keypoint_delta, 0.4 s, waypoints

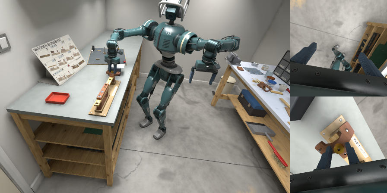R -196 569 1087, 0 100 0, 87 -1 -49, 35. L 372 422 783, 1 100 0, -100 1 4, 110. Base. Camera 690, 6 58 81, 99 -10 0

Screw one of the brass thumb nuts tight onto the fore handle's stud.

R500500500530500501468500499 L500500500 B500500500
